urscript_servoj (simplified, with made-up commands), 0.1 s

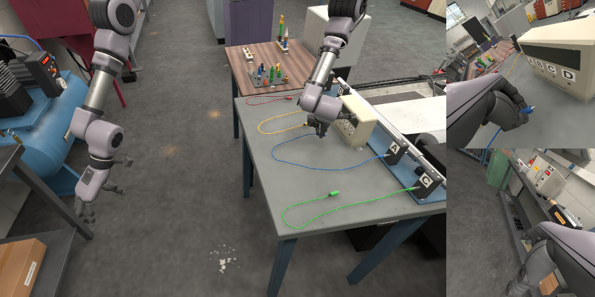R joints 47 -4 2 161 13 -161, 612 -100 103, 0 0 -100, 100 0 0, 96, tips 15 -12 123, 26 105 124, 5 106 125, -16 106 122, -40 102 103. L joints -45 8 92 20 -83 -155, -90 318 51, -5 10 -99, 88 47 0, 7, tips 14 -34 125, 21 -57 126, 5 -57 125, -12 -42 56, -27 -39 52. Torso joints 805. Base. Camera 707 436 702, -56 -44 -70, -57 82 -6
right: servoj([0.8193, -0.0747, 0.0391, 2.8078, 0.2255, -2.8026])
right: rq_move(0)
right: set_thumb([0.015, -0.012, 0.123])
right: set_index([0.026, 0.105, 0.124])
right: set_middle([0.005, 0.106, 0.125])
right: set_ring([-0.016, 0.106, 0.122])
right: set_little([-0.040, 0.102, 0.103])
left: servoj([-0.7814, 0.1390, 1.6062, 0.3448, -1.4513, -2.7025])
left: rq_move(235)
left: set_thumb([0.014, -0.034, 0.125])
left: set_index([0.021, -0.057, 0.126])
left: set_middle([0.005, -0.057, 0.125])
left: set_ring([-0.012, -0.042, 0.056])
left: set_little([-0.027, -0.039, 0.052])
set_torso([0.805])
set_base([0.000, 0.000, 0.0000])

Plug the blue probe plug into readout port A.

right: servoj([0.8188, -0.0746, 0.0407, 2.8068, 0.2261, -2.8020])
left: servoj([-0.9057, 0.1431, 1.6892, 0.4259, -1.3825, -2.6057])
left: rq_move(255)
left: set_thumb([0.018, -0.052, 0.118])
left: set_index([0.020, -0.047, 0.122])
left: set_middle([0.005, -0.050, 0.122])
left: set_ring([-0.012, -0.043, 0.056])
left: set_little([-0.027, -0.039, 0.051])
